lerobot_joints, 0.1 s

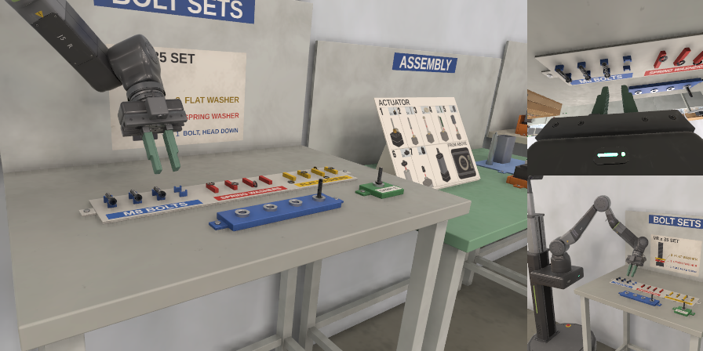R joints -19 53 78 -35 72 139, 604 1 927, -9 -61 -79, 98 -19 4, 22. Torso joints 476. Base. Camera 258 -590 1116, 68 68 -29, 72 -70 6
{"j1.pos": -19.0, "j2.pos": 53.5, "j3.pos": 78.2, "j4.pos": -35.4, "j5.pos": 71.7, "j6.pos": 139.5, "grip.pos": 20, "t1.pos": 475.8, "forward.pos": 0.0, "left.pos": 0.0, "turn_left.pos": 0.0}

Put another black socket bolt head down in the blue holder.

{"j1.pos": -21.1, "j2.pos": 56.2, "j3.pos": 78.0, "j4.pos": -37.4, "j5.pos": 75.5, "j6.pos": 141.2, "grip.pos": 20, "t1.pos": 475.8, "forward.pos": 0.0, "left.pos": 0.0, "turn_left.pos": 0.0}
